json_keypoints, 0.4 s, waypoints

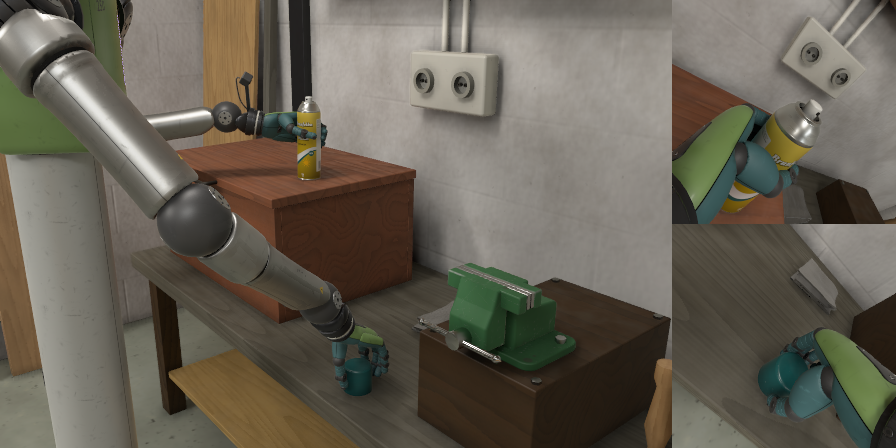R 508 -55 29, 0 0 -100, 73 68 0, 56, tips 14 18 124, 21 90 128, 4 88 126, -12 86 122, -28 87 109. L 478 381 416, 72 -63 -28, -66 -75 -2, 23, tips 15 -26 122, 20 -65 124, 4 -63 124, -13 -71 121, -27 -77 109. Camera 381 -1148 693, 8 95 -31, 100 -9 -1
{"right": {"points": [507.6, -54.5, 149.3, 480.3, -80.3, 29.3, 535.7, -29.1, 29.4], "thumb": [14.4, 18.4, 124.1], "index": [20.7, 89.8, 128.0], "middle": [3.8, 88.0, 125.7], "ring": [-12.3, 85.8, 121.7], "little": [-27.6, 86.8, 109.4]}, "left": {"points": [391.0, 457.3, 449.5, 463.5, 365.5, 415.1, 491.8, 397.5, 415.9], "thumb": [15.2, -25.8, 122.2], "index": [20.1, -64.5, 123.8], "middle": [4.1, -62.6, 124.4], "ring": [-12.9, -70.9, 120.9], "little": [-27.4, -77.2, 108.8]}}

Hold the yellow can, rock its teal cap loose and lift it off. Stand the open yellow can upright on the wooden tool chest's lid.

{"right": {"points": [507.8, -54.2, 149.5, 465.5, -93.7, 29.5, 550.7, -15.0, 29.6], "thumb": [15.4, -12.3, 122.9], "index": [20.7, 105.3, 124.1], "middle": [3.7, 105.5, 125.3], "ring": [-12.4, 104.5, 121.8], "little": [-28.0, 102.4, 103.4]}, "left": {"points": [390.6, 457.4, 446.9, 468.0, 371.4, 412.3, 486.2, 391.9, 412.8], "thumb": [18.4, -57.8, 111.1], "index": [20.3, -44.8, 117.9], "middle": [4.4, -55.7, 121.4], "ring": [-12.4, -65.8, 119.8], "little": [-26.9, -72.6, 108.9]}}
